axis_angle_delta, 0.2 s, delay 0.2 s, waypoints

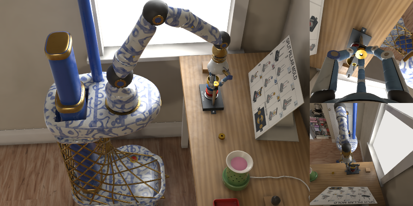R 480 55 169, 0 -1 -100, -99 10 0, 26, tips 0 -21 147, 18 10 148, -18 10 147. Base. Camera 179 -1242 1537, 1 66 -75, 100 -4 -2

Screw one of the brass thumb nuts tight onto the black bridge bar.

position: 0.0 0.1 0.0; rotation: 0.00 0.00 -1.00 24.9; gripper: 0.8; thumb: 0.0 1.4 -0.7; index: -1.8 -1.0 -1.1; middle: 1.7 -1.0 -1.0
base: 0.0 0.0 0.0
